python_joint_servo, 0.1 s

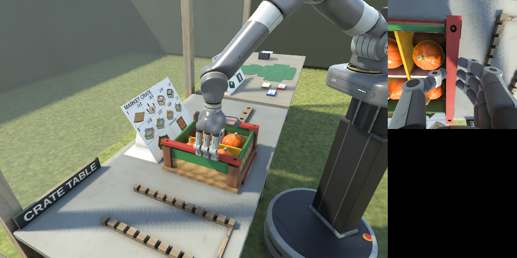R joints -1 55 -2 82 -9 49 -61, 702 -8 154, 2 1 -100, 71 71 2, 21, tips 0 -25 176, 30 19 178, 0 20 178, -30 20 178. Torso joints 918. Base. Camera 974 665 677, -25 -83 -51, -95 30 -2
arm.servo_j([-0.010, 0.963, -0.038, 1.432, -0.166, 0.849, -1.062])
arm.gripper.move(0.021)
arm.move_thumb(0.000, -0.025, 0.176)
arm.move_index(0.030, 0.019, 0.178)
arm.move_middle(0.000, 0.020, 0.178)
arm.move_ring(-0.030, 0.020, 0.178)
torso.move(0.918)
base.move(0.000, 0.000, 0.000)

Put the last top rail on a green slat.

arm.servo_j([-0.011, 0.966, -0.038, 1.431, -0.165, 0.846, -1.060])
arm.gripper.move(0.006)
arm.move_thumb(0.000, -0.011, 0.172)
arm.move_index(0.030, 0.012, 0.175)
arm.move_middle(0.000, 0.014, 0.176)
arm.move_ring(-0.030, 0.013, 0.175)
